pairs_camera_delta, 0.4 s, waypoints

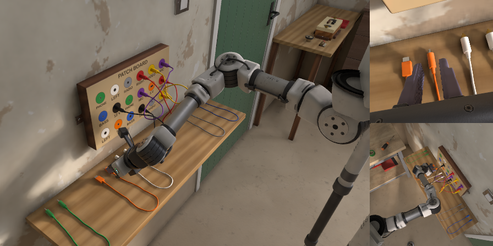R -232 143 995, -63 30 72, 55 -48 68, 24. Base. Camera 1608, 5 -79 -61

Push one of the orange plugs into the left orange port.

position x=-16 y=+14 z=+22 rotation rx=-0.1 ry=+1.1 rz=-0.6 grip=+2 | base forward=+0 left=+0 turn_left=+0.0
